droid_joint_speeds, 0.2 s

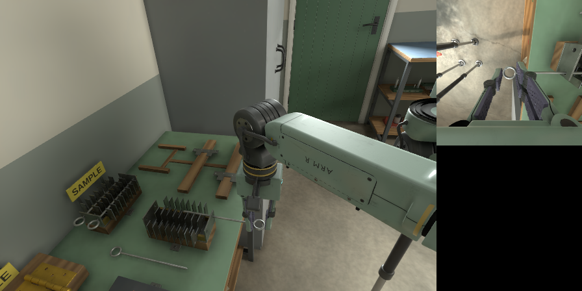R joints -90 108 76 126 67 90 -128, 561 139 925, 0 0 -100, 100 -1 0, 26. Torso joints 618. Base. Camera 517 494 1356, 28 -80 -54, -96 -28 -9

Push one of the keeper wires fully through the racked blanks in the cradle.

[0.41, 0.05, 0.21, -0.45, 0.08, -0.02, 0.07, 0.88, 0.000, 0.000, 0.000, 0.00]
